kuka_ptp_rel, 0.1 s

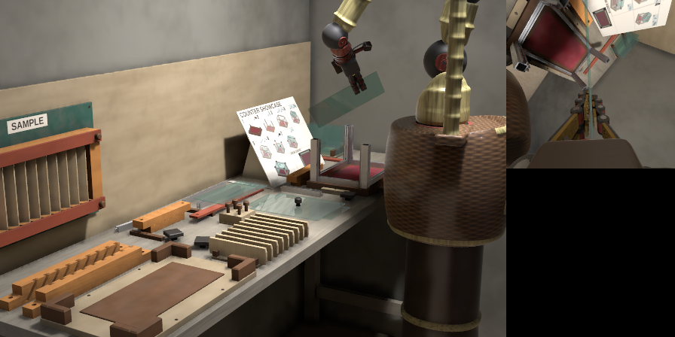R joints -8 -13 38 123 -55 61 14, 347 -155 1212, -7 -74 -67, 60 -56 56, 3. Torso joints 397. Base. Camera -363 2242 1556, 41 -88 -25, -91 -42 -1

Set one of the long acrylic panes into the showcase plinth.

PTP_REL {A1 3.33, A2 -1.03, A3 -1.88, A4 1.15, A5 1.49, A6 -2.57, A7 -7.37}
GRIP(0.0)
